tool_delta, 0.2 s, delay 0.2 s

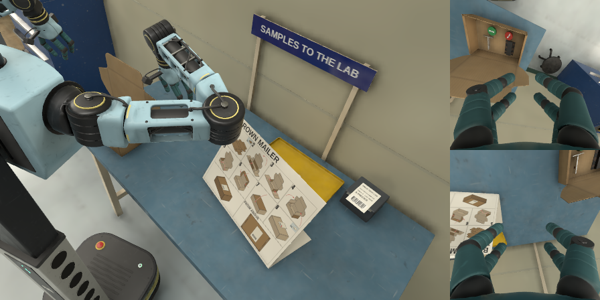R -115 600 798, 14 97 21, -61 -9 79, 66, tips 19 -41 131, 19 41 132, -19 41 131, -19 -41 131. L -552 591 997, 11 96 25, -91 0 41, 30, tips 19 23 131, 19 -23 131, -19 -23 131, -19 23 131. Base. Camera 956, 4 73 68, 100 -6 0

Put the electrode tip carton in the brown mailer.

R488481492500498503501t500500500i500500500m500500500r500500500 L500500500500500500501i500500500m500500500r500500500 B500500500
